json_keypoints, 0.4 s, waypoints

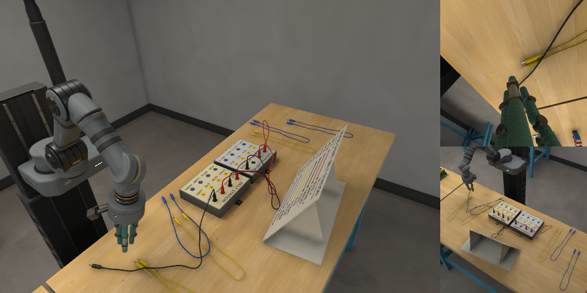R 512 -56 84, -20 -14 -97, 94 26 -23, 24. Base. Camera 1137 -337 832, -52 64 -56, 80 60 -5
{"arm": {"points": [536.1, -39.1, 200.3, 491.5, -62.2, 89.1, 532.9, -50.8, 78.9]}, "base": [0.0, 0.0, 0.000]}

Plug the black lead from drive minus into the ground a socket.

{"arm": {"points": [539.6, -100.8, 167.6, 481.9, -125.4, 63.0, 520.1, -109.4, 47.5]}}
